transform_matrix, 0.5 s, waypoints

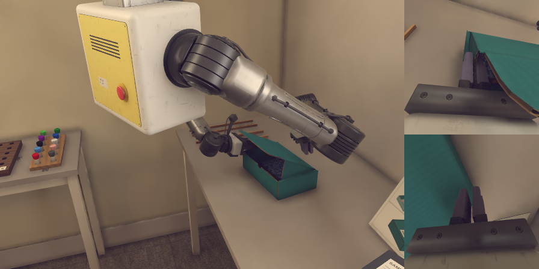R 540 -133 931, 15 -4 -99, 88 -45 15, 7. L 464 66 906, 94 -26 -24, -27 -96 0, 2. Base. Camera -431 -817 1565, 54 72 -44, 78 -62 -6
right matrix: 0.447 0.882 0.150 0.540 0.894 -0.446 -0.038 -0.133 0.033 0.151 -0.988 0.931; gripper: 0.007
left matrix: 0.227 -0.266 0.937 0.464 -0.062 -0.964 -0.259 0.066 0.972 0.001 -0.236 0.906; gripper: 0.002
base: 0.000 0.000 0.000

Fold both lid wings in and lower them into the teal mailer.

right matrix: 0.270 0.963 0.001 0.575 0.963 -0.270 0.002 -0.067 0.002 0.001 -1.000 0.862; gripper: 0.000
left matrix: 0.235 -0.267 0.934 0.464 -0.061 -0.964 -0.260 0.066 0.970 0.005 -0.243 0.905; gripper: 0.017
